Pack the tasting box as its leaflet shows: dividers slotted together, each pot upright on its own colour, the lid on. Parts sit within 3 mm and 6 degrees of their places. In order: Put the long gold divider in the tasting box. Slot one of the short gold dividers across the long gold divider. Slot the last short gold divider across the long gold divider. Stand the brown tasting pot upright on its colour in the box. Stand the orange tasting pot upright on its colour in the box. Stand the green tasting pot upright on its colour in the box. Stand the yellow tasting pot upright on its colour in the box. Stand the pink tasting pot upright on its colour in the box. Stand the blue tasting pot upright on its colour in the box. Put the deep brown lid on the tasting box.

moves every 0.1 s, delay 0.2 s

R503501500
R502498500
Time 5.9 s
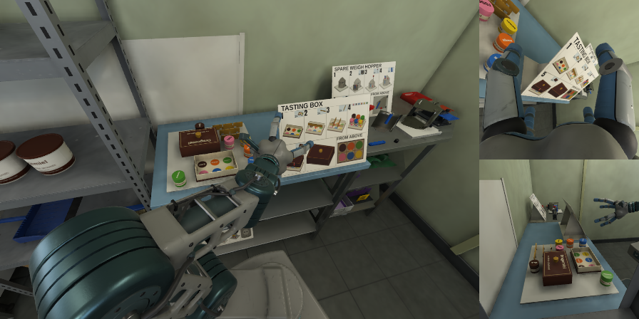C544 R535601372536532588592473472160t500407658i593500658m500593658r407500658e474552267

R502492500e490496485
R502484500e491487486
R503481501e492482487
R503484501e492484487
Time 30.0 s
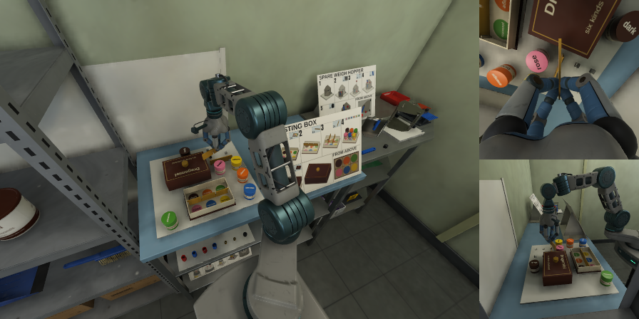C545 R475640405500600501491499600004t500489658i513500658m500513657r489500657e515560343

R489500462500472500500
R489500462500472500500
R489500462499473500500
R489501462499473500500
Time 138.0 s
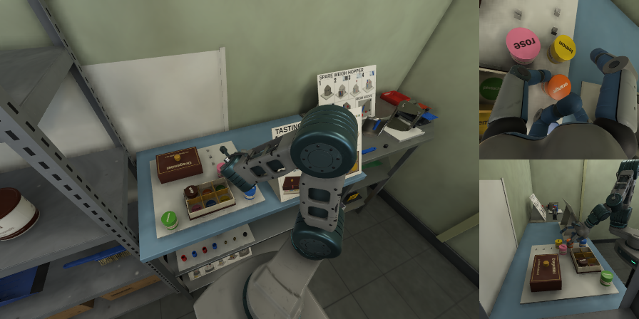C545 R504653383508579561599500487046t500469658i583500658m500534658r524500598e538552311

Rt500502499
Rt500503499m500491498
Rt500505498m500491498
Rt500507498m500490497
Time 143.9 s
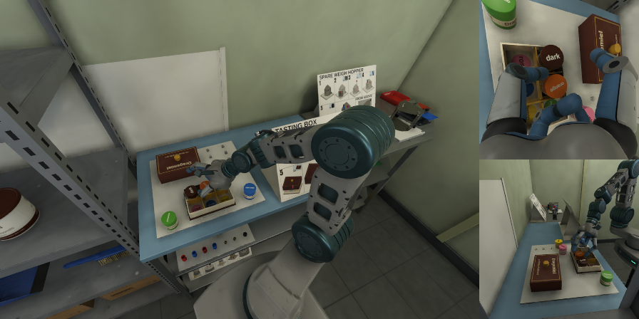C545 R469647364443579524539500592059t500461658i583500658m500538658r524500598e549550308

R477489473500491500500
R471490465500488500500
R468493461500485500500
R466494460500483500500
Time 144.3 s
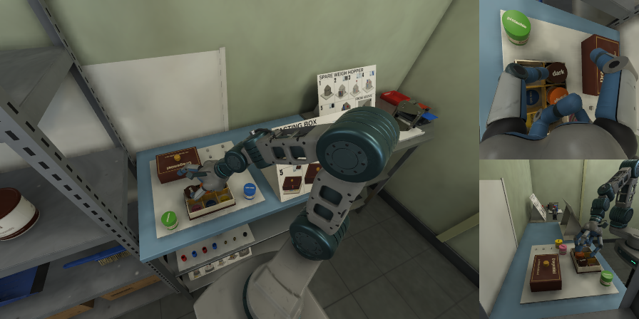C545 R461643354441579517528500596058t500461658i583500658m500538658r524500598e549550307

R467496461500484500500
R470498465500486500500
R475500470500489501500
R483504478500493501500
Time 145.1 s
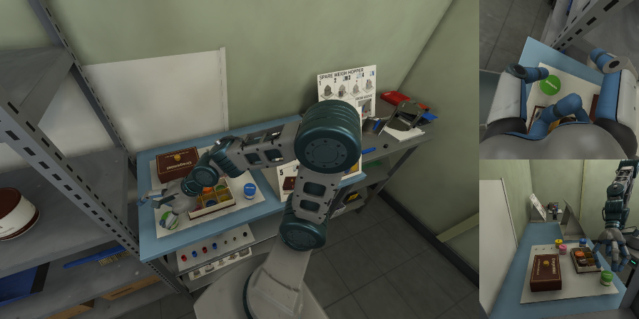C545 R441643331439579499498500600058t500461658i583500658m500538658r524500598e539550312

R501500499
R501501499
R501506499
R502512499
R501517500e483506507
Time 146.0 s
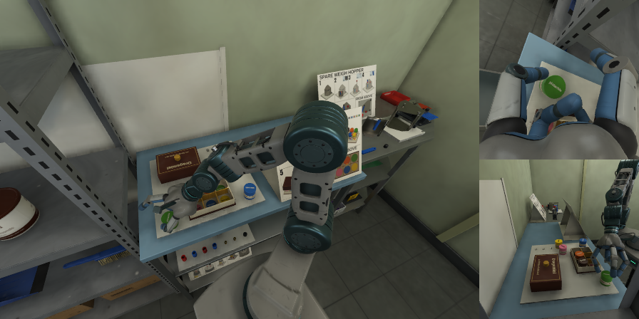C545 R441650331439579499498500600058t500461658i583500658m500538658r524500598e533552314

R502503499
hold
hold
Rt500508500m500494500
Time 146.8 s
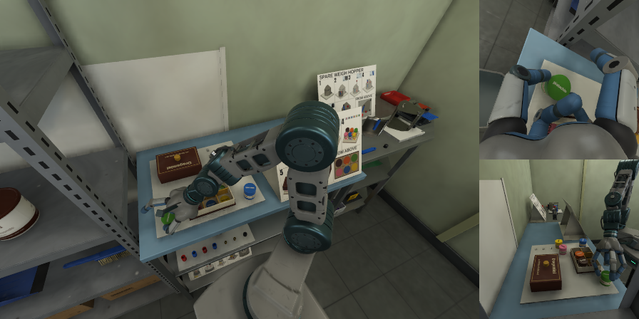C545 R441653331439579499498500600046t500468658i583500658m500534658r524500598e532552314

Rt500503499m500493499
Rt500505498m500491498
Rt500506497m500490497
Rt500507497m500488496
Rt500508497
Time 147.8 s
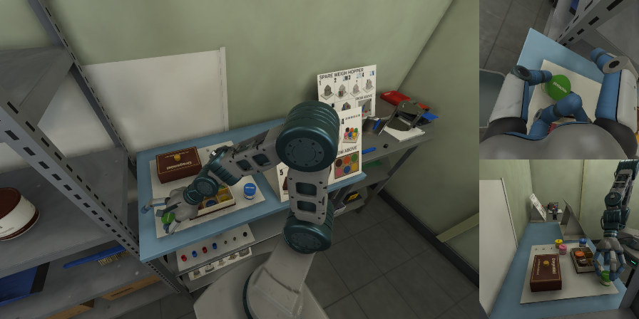C545 R441652331439579499498500600044t500469657i583500658m500532659r524500598e533552314

R506472503500502500500
R513468510500505500500
R521469517500507500500
R529480524500508500500
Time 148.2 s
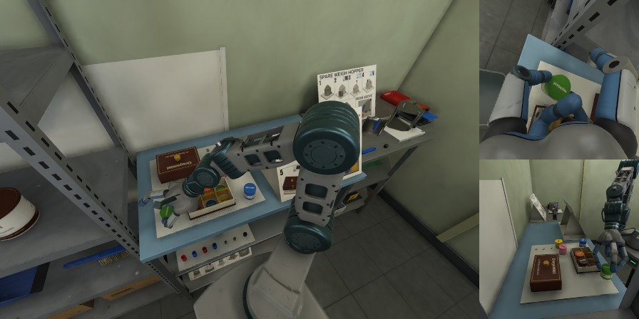C545 R444640334439579501501500600044t500469657i583500658m500532659r524500598e543550310

R535491530500510500500
R537498532500511500500
R538500532500511500500
R538501532500511500500
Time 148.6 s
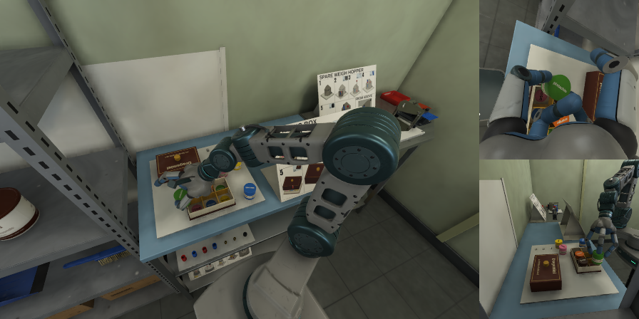C545 R457634346439579509515500599044t500469657i583500658m500532659r524500598e552550304

R538501531500511500500
R537502531500511500500
R534503529500509500500
R528507524500507500500
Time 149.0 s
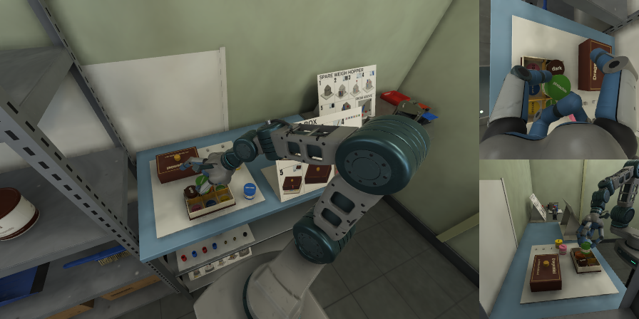C545 R473635360441579519531500595044t500469657i583500658m500532659r524500598e556550300

R522512518501505500500
R513515510501503499500
R506514503500502499500
R502509499500501500500
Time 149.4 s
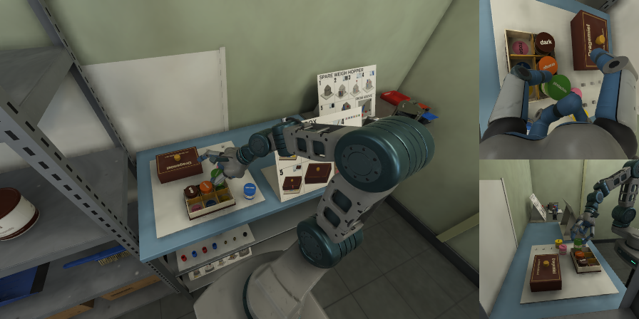C545 R482639369443579523538500593044t500469657i583500658m500532659r524500598e556550302

hold
hold
R500500499
hold
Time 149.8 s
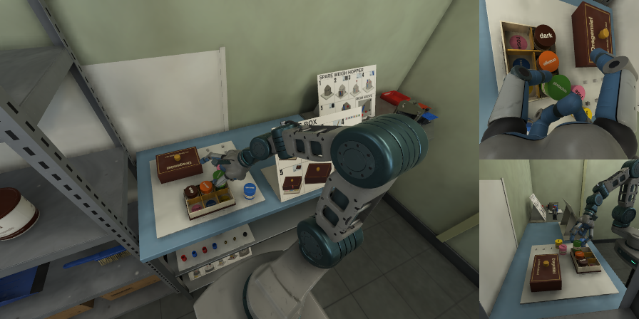C545 R482641369443579524539500592044t500469657i583500658m500532659r524500598e555550303

hold
R501504499
R501508499
R501513499
R501516499
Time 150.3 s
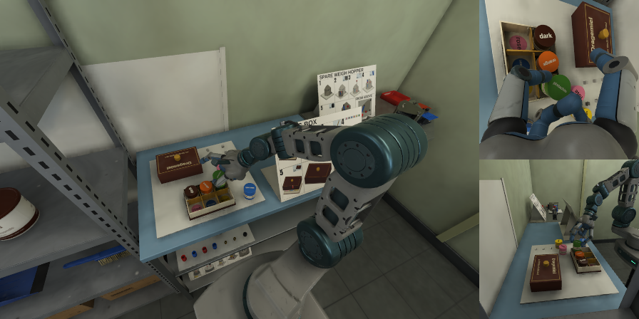C545 R482642369443579524539500592044t500469657i583500658m500532659r524500598e555550304

R501516499
R501515498
R501511499
R501508499
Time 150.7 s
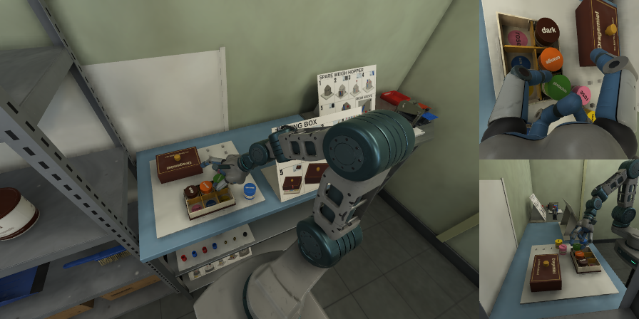C545 R482649369443579524539500592044t500469657i583500658m500532659r524500598e552551308

R501505499
hold
hold
hold
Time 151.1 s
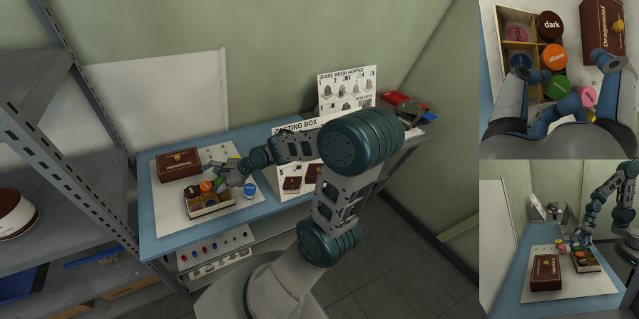C545 R482651369443579524539500592044t500469657i583500658m500532659r524500598e551551310

Rt500489500m500506500
Rt500490499m500505499
Rt500490499
Rt500497500m500506500
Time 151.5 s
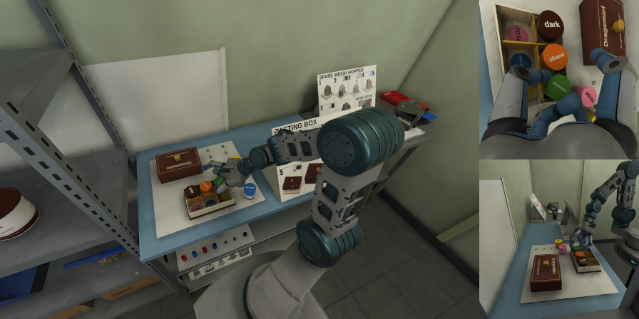C545 R482652369443579524539500592052t500462657i583500658m500533658r524500598e551551310

Rt500502501m500506501
Rt500504501m500503501
hold
Rt500501500
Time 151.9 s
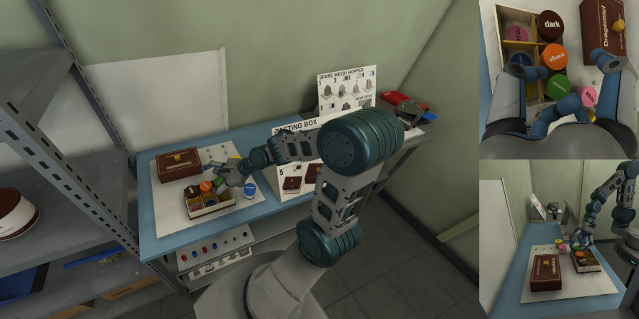C545 R482652369443579524539500592060t500461657i583500658m500539659r524500598e551551310

Rm500499499
Rt500499500
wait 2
R501492499
R501485499
R501486500500501500500
R503492504499503499500
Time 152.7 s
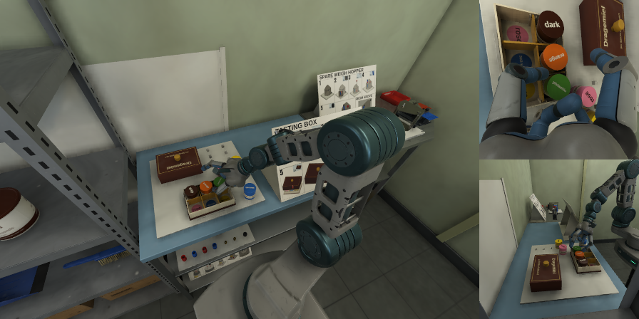C545 R482649369443579524539500592058t500461657i583500658m500538658r524500598e553551307

R506494512498511498500
R509493518497519496500
R510492521496525496500
R510494522497528496500
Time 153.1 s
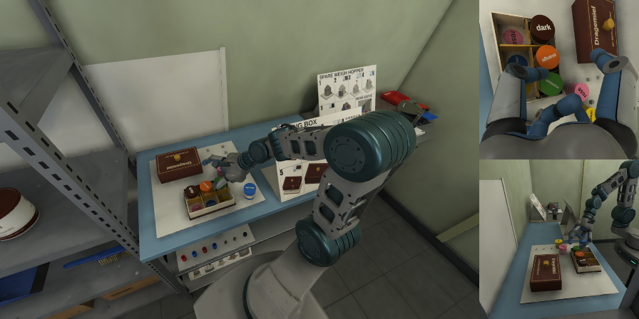C545 R484645373448581528549501587058t500461657i583500658m500538658r524500598e553550305

R510495521498529496500
R510496520500529497500
R510497519501529498500
R509497519502529499500
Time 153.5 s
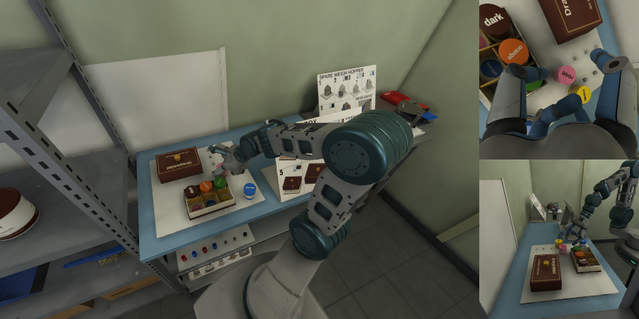C545 R488643383467585542580501561058t500461657i583500658m500539658r524500598e551550306

R509497520503529499500
R509498521505528500500
R510499520506525500500e471505523
R510500519506521500500
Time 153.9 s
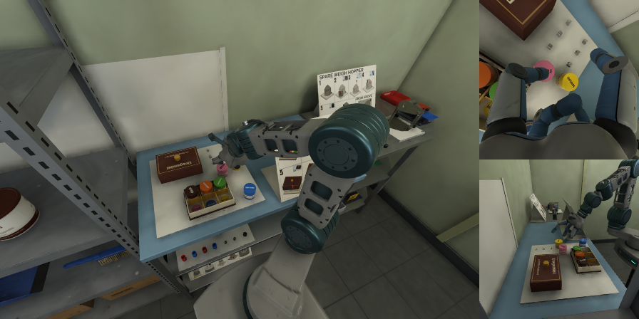C545 R493641392488583554598499522058t500461657i583500658m500539658r524500598e543550311

R509505514504516501500
R504509510503510501500
R503507504502505500500
hold
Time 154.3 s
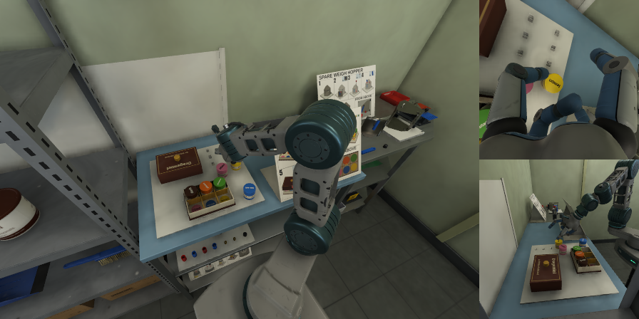C545 R496642400504580560600500494058t500461657i583500658m500539658r524500598e536552317

hold
R500500499
R501501499
R501506499
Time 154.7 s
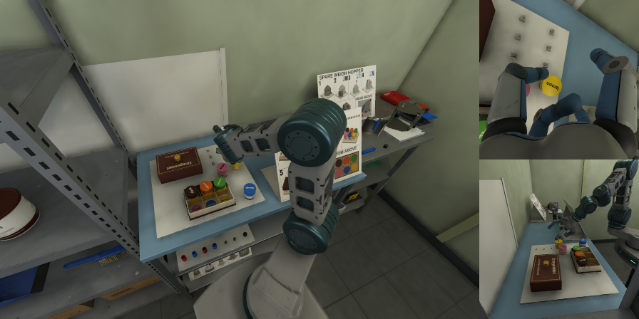C545 R497643401505579561600500491058t500461657i583500658m500539658r524500598e535552317

R501513499
R501518499
R501519498
R501517498
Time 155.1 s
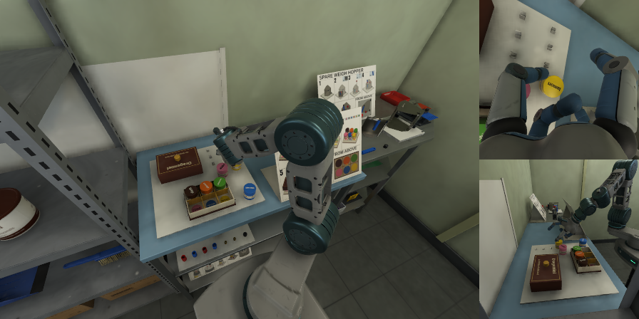C545 R497648401505579561600500491058t500461657i583500658m500539658r524500598e533553319

R501514498
hold
R501502499
hold
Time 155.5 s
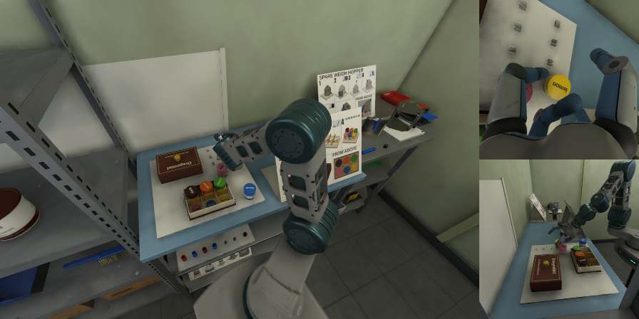C545 R497653401506579561600500491058t500461657i583500658m500539658r524500598e530554321

hold
Rt500508500m500494500
hold
Rm500493500
Rm500494500
Rt500502500m500493499
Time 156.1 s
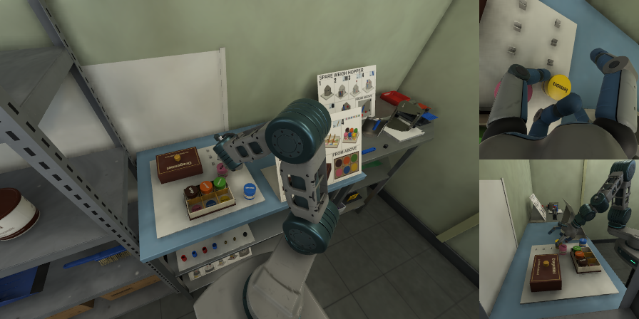C545 R497653401505579561600500491047t500468657i583500658m500534658r524500598e530554321

Rt500503500m500492499
Rt500505499m500492498
Rt500506499m500491498
Rt500507498m500489497
Rt500508497m500488496
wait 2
R501493499
R501485498
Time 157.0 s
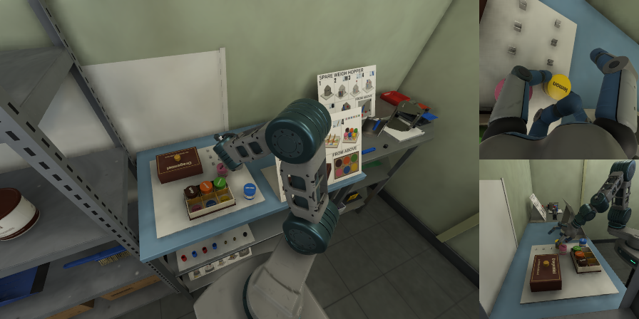C545 R497653401505579561600500491043t500469658i583500658m500531659r524500598e530554321

R500475495499497500500
R499469489498492499500
R498468480496484499500
R497472472495477499500
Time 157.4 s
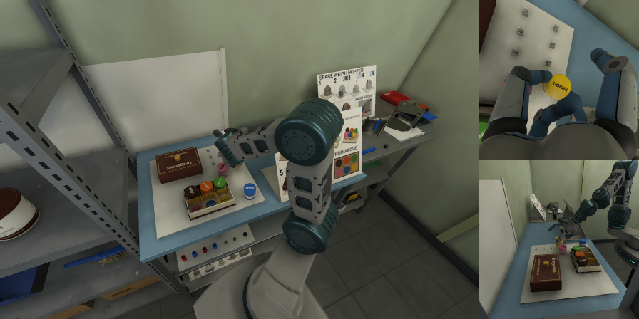C545 R496643399503580560600499497043t500469658i583500658m500531659r524500598e537552316

R496479468495473499500
R495487466495471500500
R494493465497471500500
R495497465498471501500
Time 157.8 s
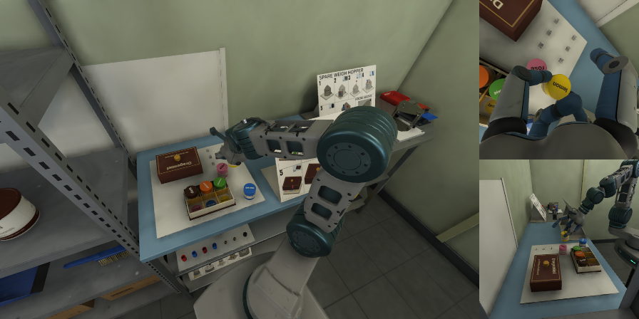C545 R494634386483584552594499534043t500469658i583500658m500531659r524500598e553550304

R495500464499471502500
R495502464500471503500
R494504463501471504500
R494506464502473504500
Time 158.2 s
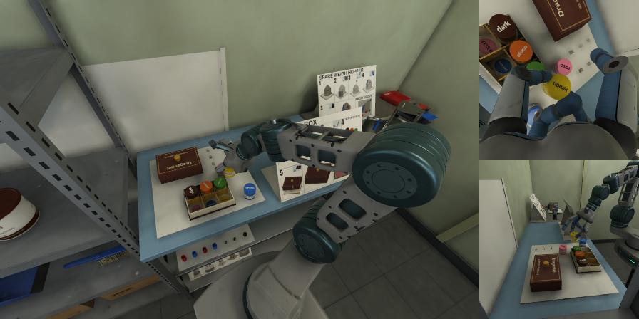C545 R491633371462584539572500569043t500469658i583500658m500531659r524500598e562551294

R495510467502477504500
R496514471502481504500
R498517482502488503500
R500516492501494502500
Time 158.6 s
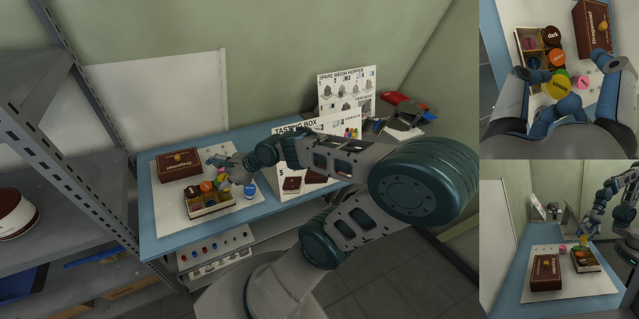C545 R488637358446580526544500590043t500469658i583500658m500531659r524500598e564551289

R500511497
hold
hold
hold
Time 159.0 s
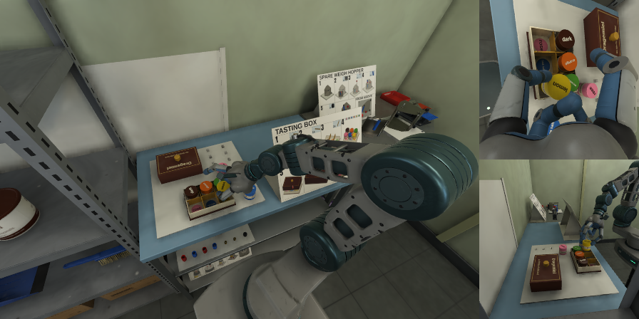C545 R487641356443579524539500592043t500469658i583500658m500531659r524500598e562550291

R502503499
R502508499
R502513499
R501517499
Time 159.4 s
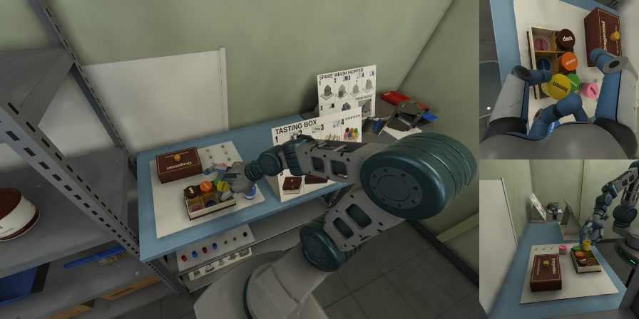C545 R488643356443579524539500592043t500469658i583500658m500531659r524500598e562550292

R501517499
R501515499
R501511499
R502508498
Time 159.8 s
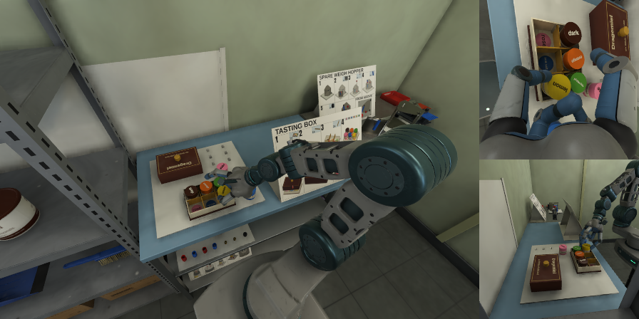C545 R488650356443579524539500592043t500469658i583500658m500531659r524500598e559550297

R503506497
R502503497
hold
hold
